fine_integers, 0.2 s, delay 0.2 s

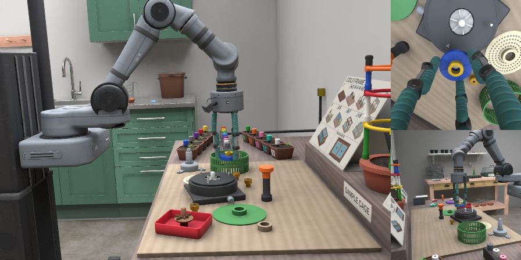R 563 31 132, 1 0 -100, -100 1 -1, 55. Base. Camera 514 -1223 439, -4 98 -18, 100 4 -4
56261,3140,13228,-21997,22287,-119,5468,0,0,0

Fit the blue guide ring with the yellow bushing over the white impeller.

51190,-771,12396,-22080,22353,-10,4959,-1,-12,0
